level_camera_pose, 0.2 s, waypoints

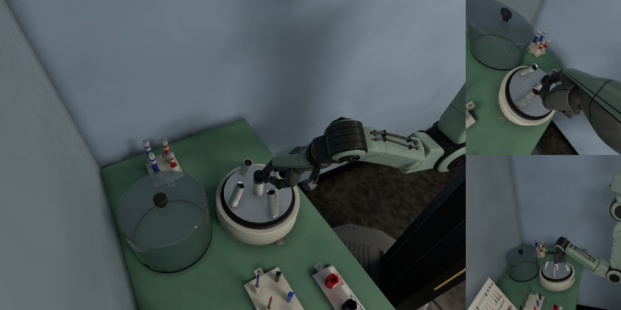R 137 681 466, 9 99 -9, -69 13 71, 0, tips 41 93 113, 33 126 147, 7 48 77, -13 45 71. Base. Camera 1669, -1 76 65, 100 2 0
R534670367509599491431513571000t500500500i500500500m500500500r500500500 B500500500

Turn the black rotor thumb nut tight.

R530670367510599491430513570000t501500501i506505498
